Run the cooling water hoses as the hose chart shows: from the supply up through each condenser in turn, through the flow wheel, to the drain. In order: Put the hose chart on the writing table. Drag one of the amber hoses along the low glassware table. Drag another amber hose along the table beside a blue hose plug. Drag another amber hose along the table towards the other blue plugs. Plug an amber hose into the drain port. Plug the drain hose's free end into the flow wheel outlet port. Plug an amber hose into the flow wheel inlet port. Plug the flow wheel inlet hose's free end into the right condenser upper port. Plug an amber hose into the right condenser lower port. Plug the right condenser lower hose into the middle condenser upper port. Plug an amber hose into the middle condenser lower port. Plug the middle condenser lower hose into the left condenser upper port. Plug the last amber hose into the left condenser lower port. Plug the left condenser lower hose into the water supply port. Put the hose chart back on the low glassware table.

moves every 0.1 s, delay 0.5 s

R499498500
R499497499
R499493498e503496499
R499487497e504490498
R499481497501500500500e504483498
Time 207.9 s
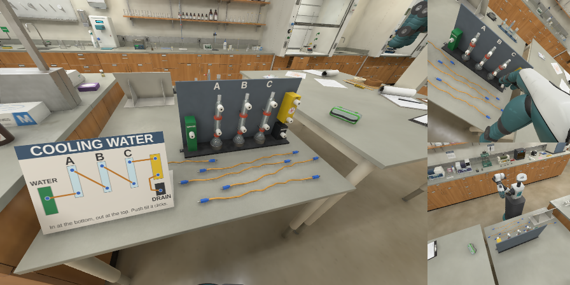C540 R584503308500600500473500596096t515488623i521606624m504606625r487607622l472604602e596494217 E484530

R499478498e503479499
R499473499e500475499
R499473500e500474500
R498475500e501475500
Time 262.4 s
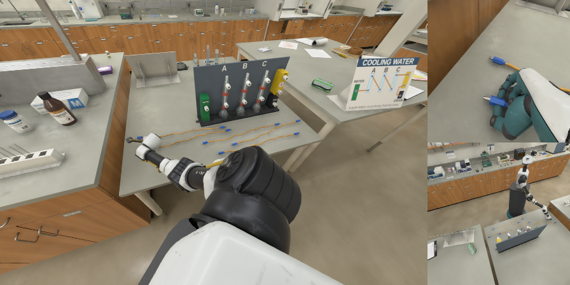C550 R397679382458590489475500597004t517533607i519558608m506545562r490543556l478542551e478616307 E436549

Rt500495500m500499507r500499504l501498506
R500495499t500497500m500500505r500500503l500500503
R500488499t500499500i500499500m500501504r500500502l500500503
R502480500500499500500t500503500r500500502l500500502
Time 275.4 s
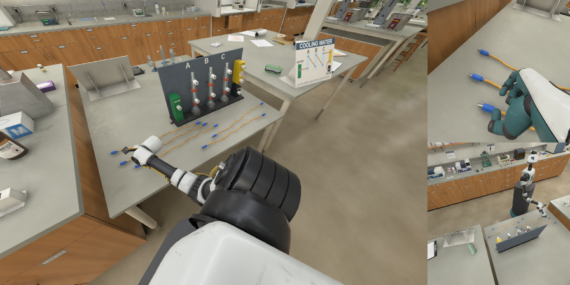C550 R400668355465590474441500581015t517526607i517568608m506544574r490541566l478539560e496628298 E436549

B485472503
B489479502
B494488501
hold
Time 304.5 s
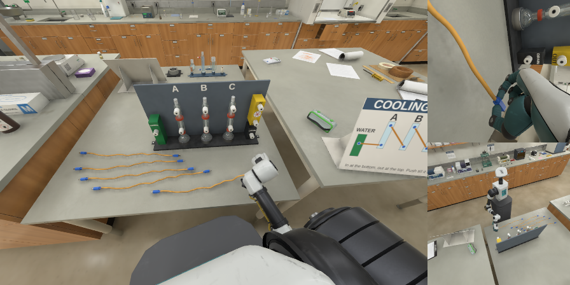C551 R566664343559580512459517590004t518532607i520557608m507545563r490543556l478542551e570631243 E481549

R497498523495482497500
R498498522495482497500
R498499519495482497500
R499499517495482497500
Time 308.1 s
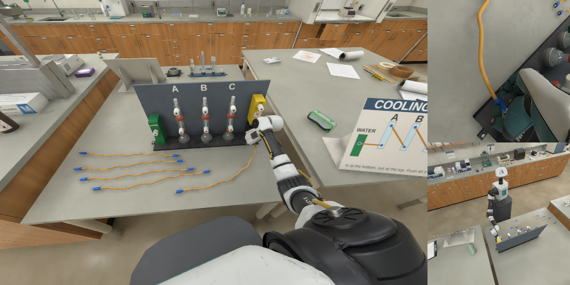C551 R562666386529582549411542483004t517533607i518557608m507545563r490543556l478542551e568617291 E481549

hold
Ri495492495
hold
Rt503505497
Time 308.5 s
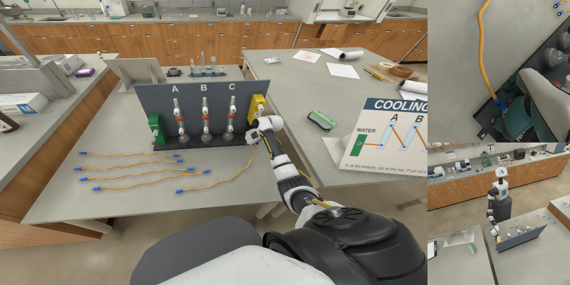C551 R562666386529582549411542483003t517533607i518557608m507545563r490543556l478542551e568617291 E481549

Ri499489493
hold
hold
R500498499500503500500
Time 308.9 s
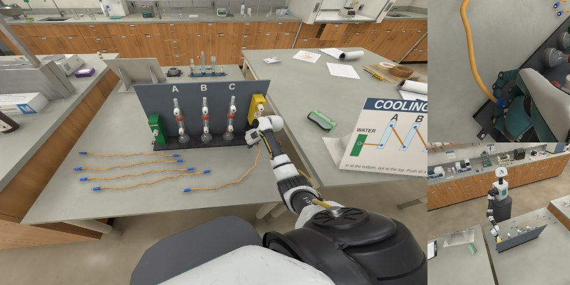C551 R562666386529582549411542483001t514534606i524556608m507545563r490543556l478542551e568617291 E481549

R500498499500505500500
R500499499501508500500
R500499499501509499500
R500499499501508499500
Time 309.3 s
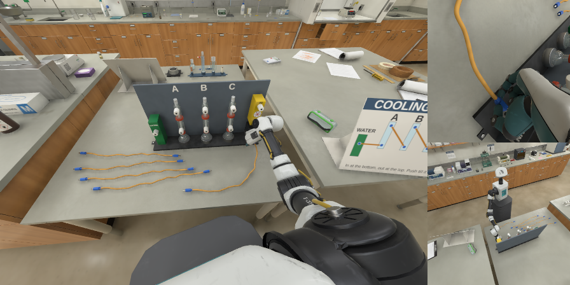C551 R562666386529582549411542483003t516534606i520557609m507545563r490543556l478542551e568617291 E481549

R500498499501506500500
R500498499
hold
hold
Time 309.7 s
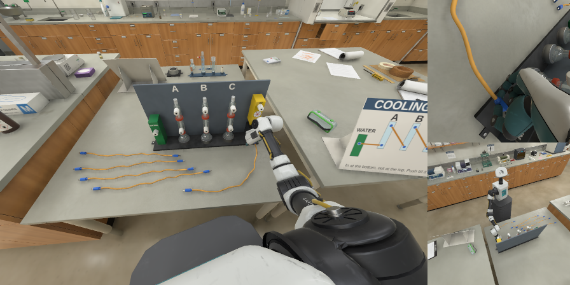C551 R562666386533582547410542491003t516534606i520557609m507545563r490543556l478542551e568618290 E481549

R499498500499499500500
R499498500498498500500t502505497i501488493
R498498501498498500500
R498497501498498500500
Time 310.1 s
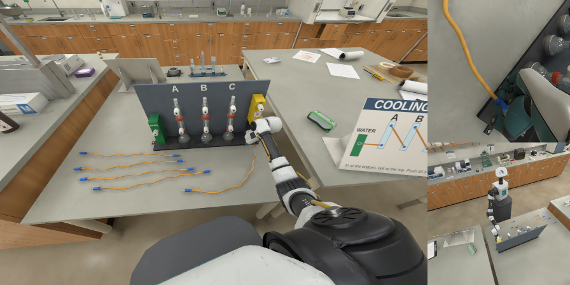C551 R562666386537581545409542498003t516534606i520557609m507545563r490543556l478542551e567619289 E481549

R499497502
R500498504
R500497505
R500496507t500508495i503487492
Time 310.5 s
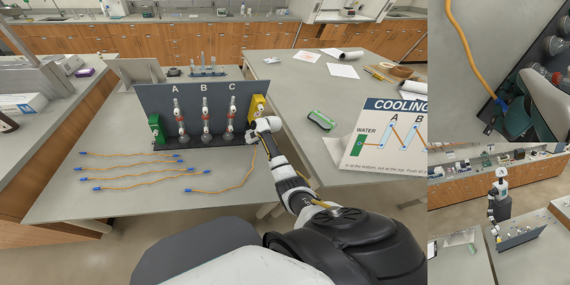C551 R562666387536582544409542495003t518533607i518557608m507545563r490543556l478542551e566618291 E481549

R501495509t499511494i503485490
R501495510t499513493i504483488
Rt498514493i504481486
Rt499516492i505480485
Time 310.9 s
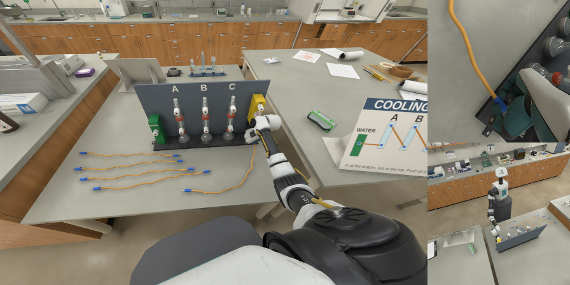C551 R562666388535583543409542493003t519533606i519557608m507545563r490543556l478542551e565617294 E481549

Rt499516491i505479484
Rt498516491
hold
hold
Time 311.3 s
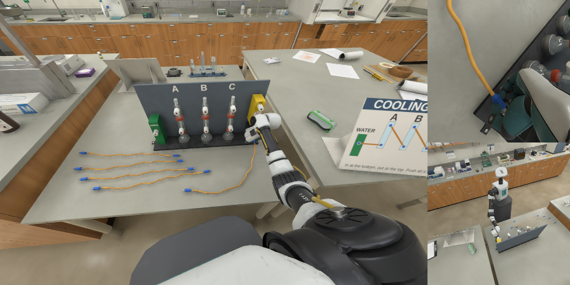C551 R562666390535583543409542493002t521534605i519557608m507545563r490543556l478542551e564616295 E481549

R498498500
R498500498
R498501496
R498501495t497514493i505480486
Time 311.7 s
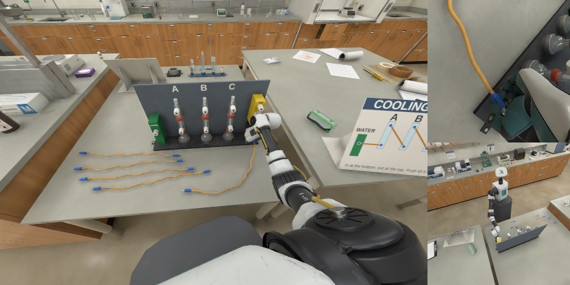C551 R562666390535583543409542493002t521534605i519557608m507545563r490543556l478542551e564616296 E481549

Rt496510495i504483488m500500499
R499498497t496505498i503487492m500501498r500501499l500500499
R499498498t496504498m500500499
Rl501500500
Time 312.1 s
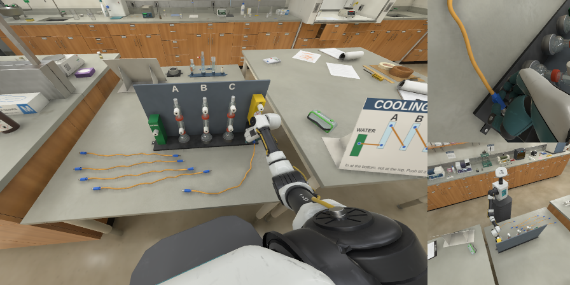C551 R562666389535583544409542493002t521534605i518557608m507545563r490543556l478542551e565616294 E481549

Rl500500501
Ri503487491m500500501r500499501
hold
hold
